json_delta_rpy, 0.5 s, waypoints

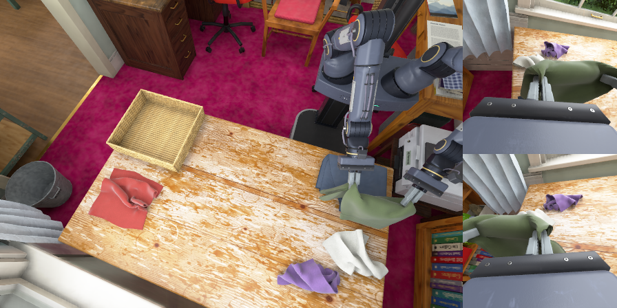R 662 -25 997, 78 26 -57, 21 -97 -14, 5. L 661 161 997, 78 -25 -57, -20 -97 14, 5. Base. Camera 1016 -351 1837, -38 -17 -91, -32 95 -4

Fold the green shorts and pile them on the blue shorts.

{"right": {"position": {"x": -36.7, "y": -0.1, "z": -17.5}, "rotation": {"roll": 0.0, "pitch": -0.4, "yaw": 0.0}, "grip": 0.00}, "left": {"position": {"x": -36.7, "y": 1.1, "z": -16.5}, "rotation": {"roll": 0.0, "pitch": -0.6, "yaw": 0.0}}, "base": {"forward": -0.1, "left": 0.0, "turn_left": 0.0}}
